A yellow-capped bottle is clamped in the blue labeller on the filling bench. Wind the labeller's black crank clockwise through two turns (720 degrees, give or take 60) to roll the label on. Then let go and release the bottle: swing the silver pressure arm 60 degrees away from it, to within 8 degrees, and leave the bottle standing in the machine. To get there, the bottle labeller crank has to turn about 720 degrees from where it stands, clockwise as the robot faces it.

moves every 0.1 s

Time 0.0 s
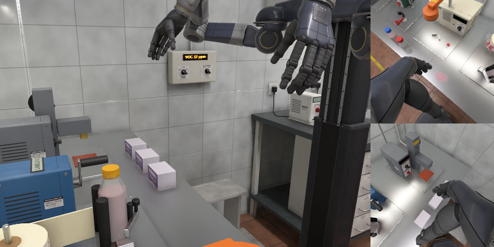C516 R482510501486589456434525571096t515488623i521606624m504606625r487607622l472604602e513490575 L551517402464587534504465594096t515512623i521394624m504394625r487393622l472396602e639489382

R501499501 L501499501
Rm500498500
Ri498500500m500481499r500489501l500498501
Ri496500500m500456485r500458494l502476507
R501500501i495500500m502444462r502436467l506446496
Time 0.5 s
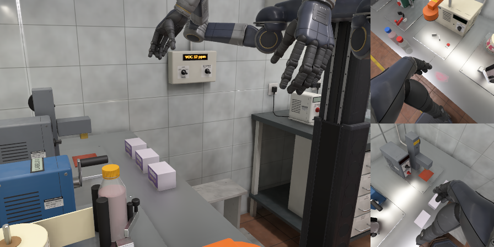C516 R482510501486589456434525571087t515488623i518605624m504574618r487579621l473591608e513489575 L551517402464587534504465594096t515512623i521394624m504394625r487393622l472396602e638489382

Rm502457456r503448447l507438468
Ri498500500m502481468r502475456l504461454
Rr501496478l502488462
Rm500499494
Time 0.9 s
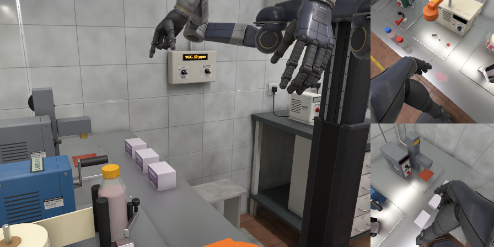C516 R482510501486589456434525571072t515488623i516605624m506544579r490539571l478539563e513490575 L551517402464587534504465594096t515512623i521394624m504394625r487393622l472396602e638489382

Rm500500495r500501495l501500494
R501501501 L501501501
R501505501r500500498e500506499 L501506501e499506500
R501511501r500500499e500512499 L501511501e499512500
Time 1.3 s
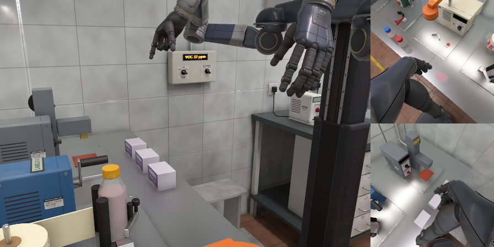C516 R482511501486589456434525571072t515488623i516605624m506544574r490540567l479539560e513491575 L551518402464587534504465594096t515512623i521394624m504394625r487393622l472396602e638490382

R501516501e500517499 L501516501e499518500
R501520501e500522499 L501520501e499522500
R501525501e499526500 L501525501e499525499
R501526501e499524500 L501526500e499524499
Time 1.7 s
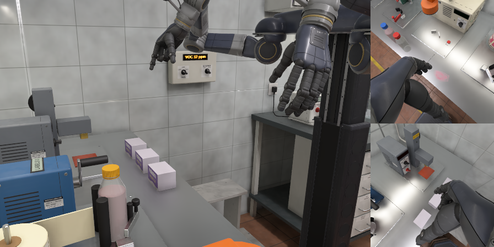C516 R482522501486589456434525571072t515488623i516605624m506544574r490540567l479539559e513500575 L551529402464587534504465594096t515512623i521394624m504394625r487393622l472396602e638499382

R501521501e500520500 L501521501e500520500
R501519501e500519499 L501518501e499519500
R501519501e500520499 L501519501e499520500
R501522501e500522499 L501521501e499522500
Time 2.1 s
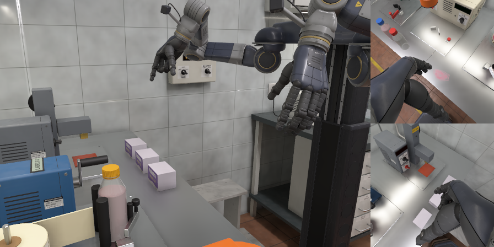C516 R482531501486589456434525571072t515488623i516605624m506544574r490540567l479539559e513509575 L551538402464587534504465594096t515512623i521394624m504394625r487393622l472396602e639508382

R501522501e499523499 L501522500e499523500
R501521501e499522499 L501521501e499522500
R501520500e500521499 L501520501e499521500
R501520501e500521499 L501520501e499521500
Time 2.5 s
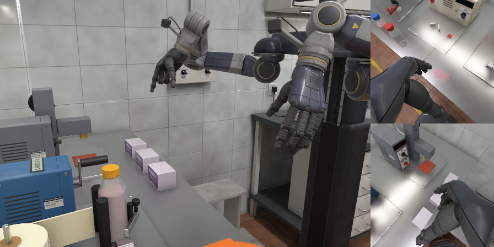C516 R482540501486589456434525571072t515488623i516605624m506544574r490540567l479539559e513519575 L551547402464587534504465594096t515512623i521394624m504394625r487393622l472396602e639518382

R501520501e500522499 L501520501e499522500
R501522501e500523499 L501522501e499523500
R501522501e500523499 L501522501e499523500
R501522501e500522499 L501521501e499522500
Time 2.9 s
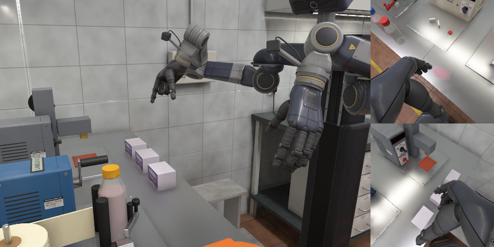C516 R482551501486589456434525571072t515488623i516605624m506544574r490540567l479539559e513529575 L551558402464587534504465594096t515512623i521394624m504394625r487393622l472396602e639528382

R501520501e500521499 L501519501e499521500
R501516501e500519498 L501516500e498519500
R501511501e500514498 L501511501e498514500
R501505500 L501506501
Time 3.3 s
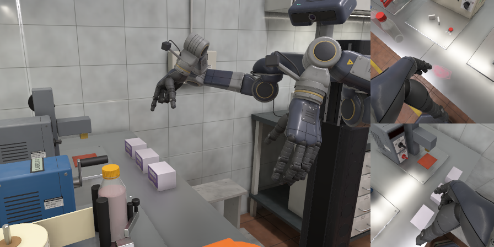C516 R482557501486589456434525571072t515488623i516605624m506544574r490540567l479539559e513537575 L551564402464587534504465594096t515512623i521394624m504394625r487393622l472396602e638536382

hold
R502500501
hold
hold
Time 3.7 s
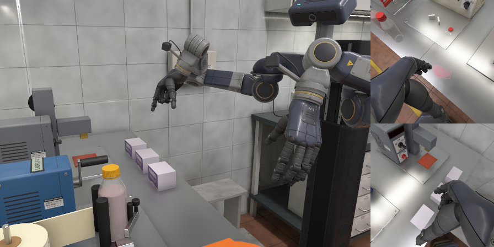C516 R482557501486589456434525571072t515488623i516605624m506544574r490540567l479539559e513537574 L551564402464587534504465594096t515512623i521394624m504394625r487393622l472396602e639536382

R499501499t500501500i500499500
R494502493500499501500t500509501i499491501e500493496
R487503485501498503500t500511501i499489501e500486493
R480504476501497504500t500515501i500484501e498485485
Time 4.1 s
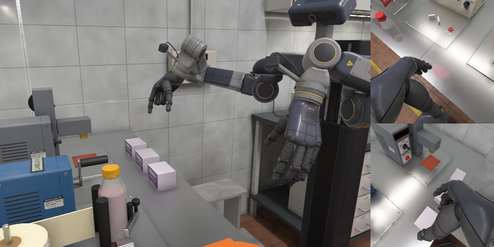C516 R479558498485589456432523570060t515495624i515597625m506544574r490540567l479539559e513534573 L551564402464587534504465594096t515512623i521394624m504394625r487393622l472396602e638536382

R475505469501496505500t500513500i500486500e495491477
R471507465501495506500t500513500i500487500e493498471
R469508463501495507500t500506500i500495500e493502469
R469509463501495507500t501520498i502481498m500500498r500500497l500501498
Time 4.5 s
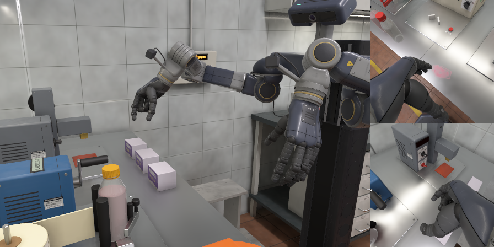C516 R465562480481588457425515565038t515510624i515582625m506544574r490540567l479539559e510532561 L551564402464587534504465594096t515512623i521394624m504394625r487393622l472396602e638536382

R469510463501496507500t500501500i500498500m501500500r500500499l500501500
R469511463501496507500t500516498i501484498m500500498r500500498l500500499
R469512463501495507500t499495501i499507501m500500501r500500501l500500501e499508464
R470513464500495507500e501507465
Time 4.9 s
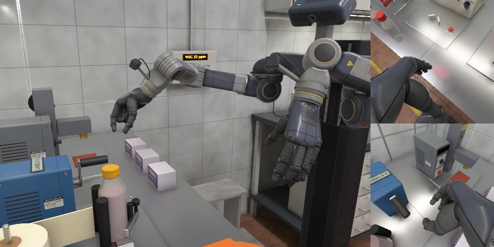C516 R452566465476587457420507560020t515522624i516570624m506544573r490540565l479539558e509535545 L551564402464587534504465594096t515512623i521394624m504394625r487393622l472396602e638536382

R473514467500496506500l500500501
R478514473501496505500
R482514478501497505500
R488513485500498504500
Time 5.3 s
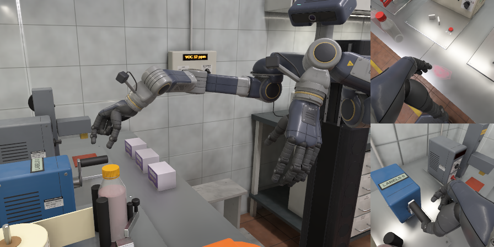C516 R441573451472586457416500555032t515514625i515579625m506544574r490540566l478539559e510539531 L551564402464587534504465594096t515512623i521394624m504394625r487393622l472396602e639536382

R493511491500498503500
R497507497
hold
hold
hold
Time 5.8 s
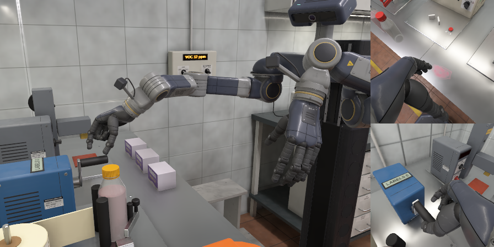C516 R440575450471585457416498554032t515514625i515579625m506544574r490540566l478539559e511541529 L551564402464587534504465594096t515512623i521394624m504394625r487393622l472396602e639536382

hold
hold
R501499502
R502499503
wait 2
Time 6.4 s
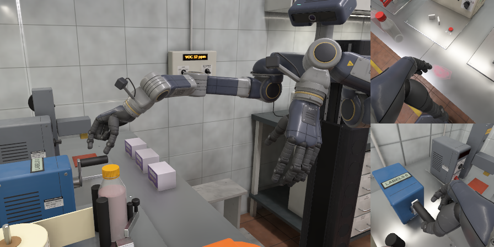C516 R440575450471585457416498554032t515514625i515579625m506544574r490540566l478539559e511541529 L551564402464587534504465594096t515512623i521394624m504394625r487393622l472396602e639536382

hold
R498508498t500506500i500496500
R495517496i500495500
R495519495t500506500i500495500
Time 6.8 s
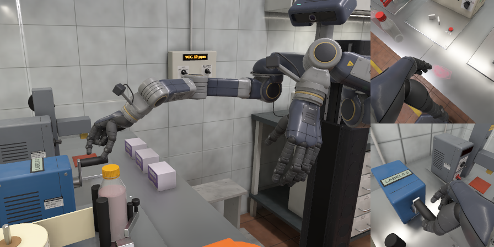C516 R438580449471585457416499554026t515519625i515575625m506544574r490540566l478539559e511543527 L551564402464587534504465594096t515512623i521394624m504394625r487393622l472396602e639536382

R496515495t500505500i500495500
R497511496t500505500i500495500
R498507497t500505500i500495500
R500504499t500505500i500495500
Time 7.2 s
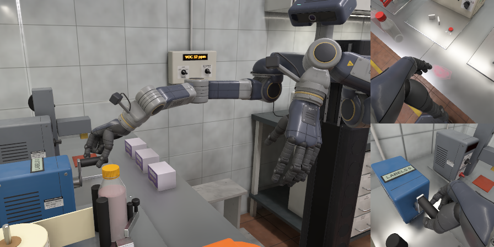C516 R437585446471585457416498554019t515524625i515571626m506544574r490540566l478539559e512546524 L551564402464587534504465594096t515512623i521394624m504394625r487393622l472396602e639536382

R501501501499501500500t500505500i500495500
Rt500505500i500495500
Rt500505500i499500500
Rt500504499i500495499
Rt501511497i502488497m500500498r500500498l501500498
Rt501516494i503481494m500500497r500500497
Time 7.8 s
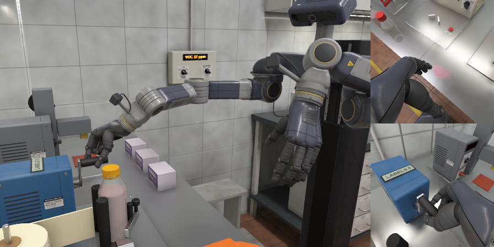C516 R437585446471585456416499554012t515529625i515568626m506544574r490540566l478539559e512546524 L551564402464587534504465594096t515512623i521394624m504394625r487393622l472396602e639536382

Rm500500497l501500497
Rt501517494i503481494m500500497r500500497
Rm500500497r500500497l501500498
Rm500500497l500500498
Rt500517495m500500497r500500497l500500498
hold
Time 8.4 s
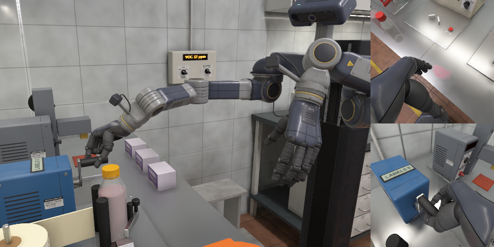C516 R437585446470585457416499555010t516530624i516566625m506544568r490540560l479540554e512546523 L551564402464587534504465594096t515512623i521394624m504394625r487393622l472396602e639536382

Rm500500497r500501497l500501498
hold
Rm500500497r500501498l500501498
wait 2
R501497501m500501499r499501499l500501499
hold
R501496501
Rr500502499
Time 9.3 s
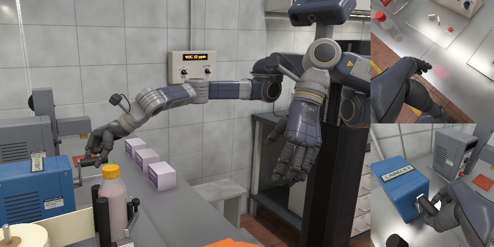C516 R437585446470585457416499555010t515530624i515566625m506545563r490542556l478542551e512546523 L551564402464587534504465594096t515512623i521394624m504394625r487393622l472396602e639536382

hold
hold
R501497503
R500497506e499498505
R497499510e498499506
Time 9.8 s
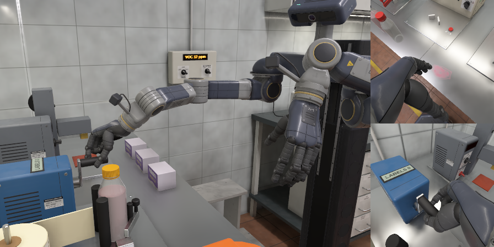C516 R437585446471585456416499555011t516530624i515565625m506545563r490543556l478542551e512546524 L551564402464587534504465594096t515512623i521394624m504394625r487393622l472396602e639536382

R494503515e497502509
R491508519e497503512
R490514522t498518494e495508513
R490520522e497511514
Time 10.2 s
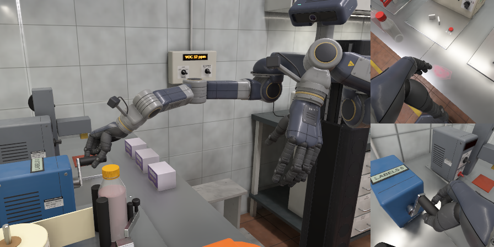C516 R433589452471585456416499554005t519533623i516560624m506545563r490543556l478542551e511547529 L551564402464587534504465594096t515512623i521394624m504394625r487393622l472396602e639536382

R491525521 L500499502
R493530518t495514495i502490496
R496536512
R501539503t494511497i501493497m500499501
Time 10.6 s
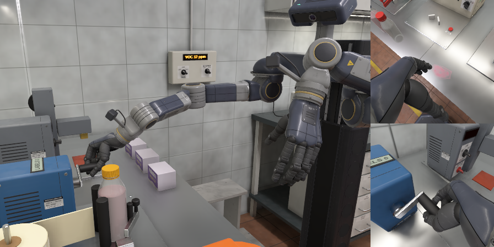C516 R430600458470585456416499555002t520534622i518555622m506547562r490543556l478542551e510553533 L551564403464587534504465594096t515512623i521394624m504394625r487393622l472396602e638536382

R506541492t497513496i500494498
R511537481i501493497 L499500500
R516529470e511512471 L500500499
R519518465t497510497i502491496e512505465
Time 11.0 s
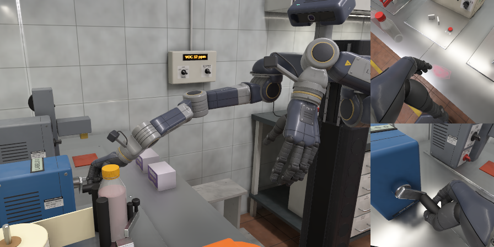C516 R432613453472585456416500555000t520537622i516557623m506547561r490543556l478542551e512559527 L550564403464587534504465594096t515512623i521394624m504394625r487393622l472396602e638536382

R521507462 L503499499
R521495463t497507498
R520483465
R516474474
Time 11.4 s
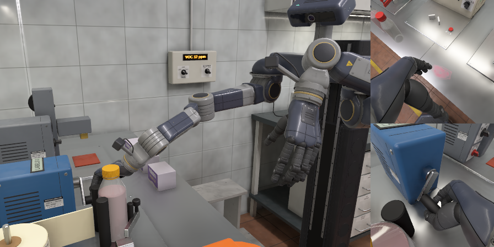C516 R440613439472585456416501554001t520538622i516560624m506547561r490543556l478542551e518559514 L550564402464587534504465594096t515512623i521394624m504394625r487393622l472396602e639536382

R512469482 L502499502
R508464489
R505463497
R500464505
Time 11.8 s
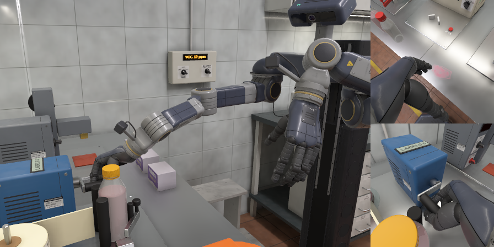C516 R443600433472585456416500555001t520537622i516559624m506546561r490543556l478542551e519553510 L551564402464587534504465594096t515512623i521394624m504394625r487393622l472396602e639536382

R496466512
R493469519e490485517
R491475524e490486522
R488482530
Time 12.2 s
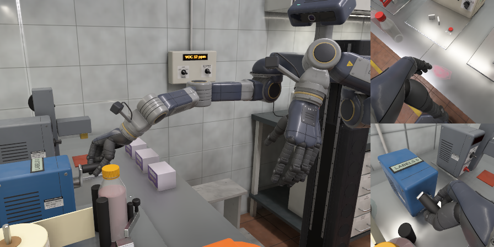C516 R439589441472585456416500554001t520536622i516559624m506546562r490543556l478542551e515547517 L550565402464587534504465594096t515512623i521394624m504394625r487393622l472396602e639536382

R486489534
R485499536
R486509534t495508497i502486494
R486520532
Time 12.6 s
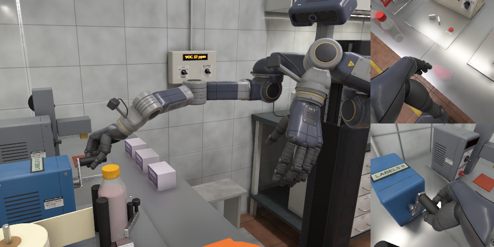C516 R433590452471585456416499554001t522534623i517555622m506546562r490543556l478542551e511548528 L551564402464587534504465594096t515512623i521394624m504394625r487393622l472396602e639536382

R489528527t494511497i502490496
R493536519e499515509
R495547515t494516496i500498500
R503544496t494517495
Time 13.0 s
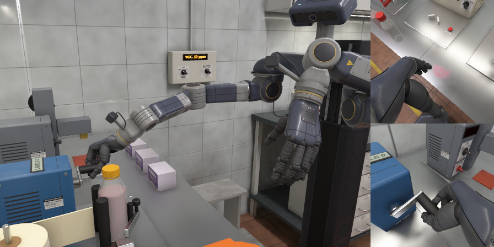C516 R430600459470585456416499555002t523532623i518550620m506547562r490543556l478542551e510553533 L551564403464587534504465594096t515512623i521394624m504394625r487393622l472396602e638536382

R510540484
R515534473t495514496i501496498
R519524465
R521512461t495509497
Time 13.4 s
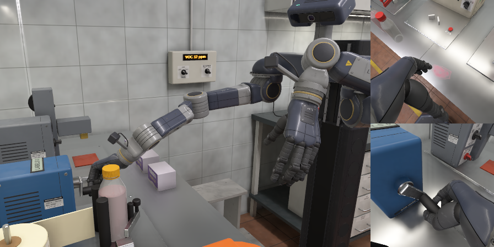C516 R434614450472585456416500555000t521538622i516559624m506547562r490543556l478542551e513560525 L550564402464587534504465594096t515512623i521394624m504394625r487393622l472396602e638536382

R522501459
R520487463t497505498
R518477469
R514470479 L502499502
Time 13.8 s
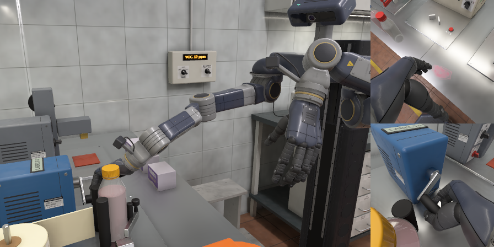C516 R441610435472585456416500554001t520537622i516559624m506546561r490543556l478542551e518559512 L551564402464587534504465594096t515512623i521394624m504394625r487393622l472396602e639536382

R510468488i503486494e506483487
R506467495i502488495
R502464502
R499465509 L502498501
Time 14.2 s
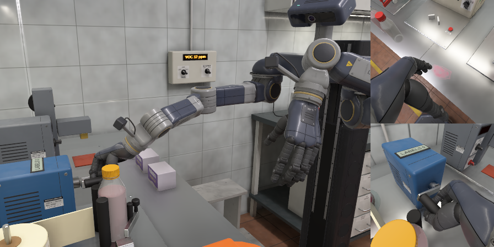C516 R442598434471585456416500555001t520537622i516558623m506546561r490543556l478542551e519552510 L550564402464587534504465594096t515512623i521394624m504394625r487393622l472396602e638536382

R495469516
R492474522
R490478527 L501499502
R490486528
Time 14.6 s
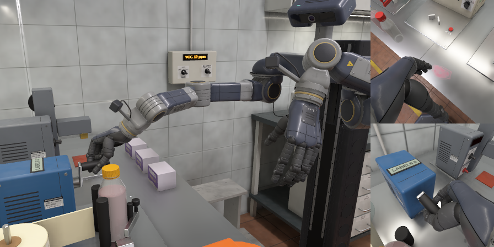C516 R438588443472585456416500554001t520536622i516559624m506546562r490543556l478542551e514548519 L550564402464587534504465594096t515512623i521394624m504394625r487393622l472396602e639536382

R490492526e493496520
R492495521 L502499502
R494498517t498510497i503487494
R496498513
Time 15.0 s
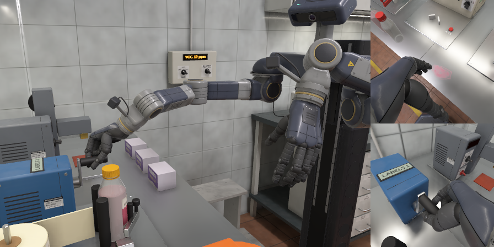C516 R435588448471585456416500554003t522534623i516557623m506545562r490543556l478542551e512547525 L551564402464587534504465594096t515512623i521394624m504394625r487393622l472396602e639536382

R497498511i502488495
hold
R498497510
hold
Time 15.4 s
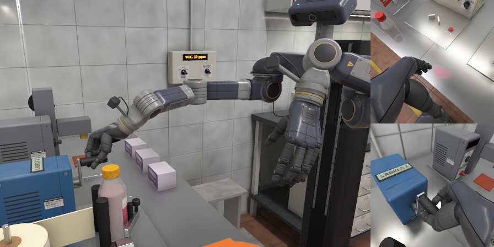C516 R435588448471585456416500554003t523533623i516557623m506545562r490543556l478542551e511547526 L551564402464587534504465594096t515512623i521394624m504394625r487393622l472396602e638536382

R498498508
hold
hold
R500498508t496509498i502491497
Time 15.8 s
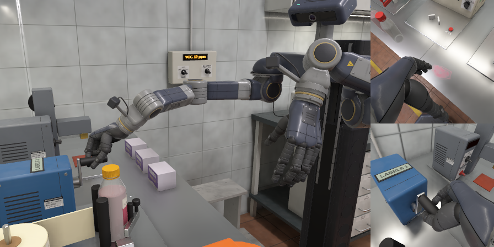C516 R435588449471585456416500554003t523533623i516557623m506545562r490543556l478542551e511547526 L551564402464587534504465594096t515512623i521394624m504394625r487393622l472396602e638536382

R501498509t499503499i501497499
R503498510t500499500i500501500
R506498510t499498500i500502500
R514498511t498498500i499503500
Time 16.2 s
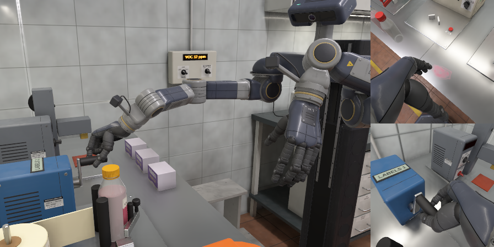C516 R436587450470585456416499554010t524528624i516561624m506545562r490543556l478542551e511547528 L551564402464587534504465594096t515512623i521394624m504394625r487393622l472396602e639536382

R522498512t498499499i500503499
R531499509501499500500t494494500i499509501m500499505r500498503l501498502e496497518 L500499502
R539498503502497501500t491493500i499512501m500500505r500499503l501497503e497495514
R545497494503496501500i500512501m500499508r500498507l500499504e499496504
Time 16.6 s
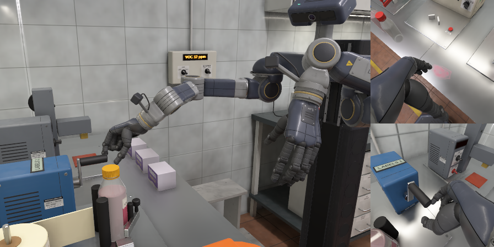C516 R450585453470585457415496552022t517522624i515574625m506545567r490542558l479539553e509545537 L550564402464587534504465594096t515512623i521394624m504394625r487393622l472396602e638536382

R547498485504495501500t496497500i500506500m500499507r500499504l500499503e502496493
R545503476504495501500i500501500m500499506l500500502e504497481
R539507470504495502500i500497500r500500502l500500502
R529513466504495502500
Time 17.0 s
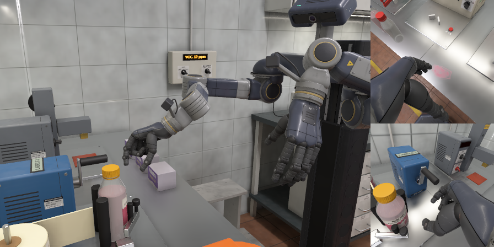C516 R467586444470586459412491546025t515520624i515576625m506544573r490541562l478539556e510544530 L551564402464587534504465594096t515512623i521394624m504394625r487393622l472396602e638536382

R520523465504495502500m500500501r500500502l501500502
R509527470503496502500r500500502l501500502e511512468 L501499501
R500529478502497501500 L501499501
R495526486r500500502l500500502
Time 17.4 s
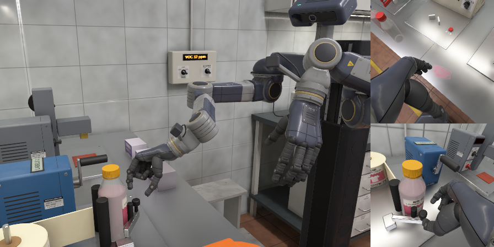C516 R471599429470588462409486540024t515520624i515574625m506544574r490541565l479539558e515549517 L551564402464587534504465594096t515512623i521394624m504394625r487393622l472396602e638536382

R495521491r500499501
R496514495
R498508498
R499503500
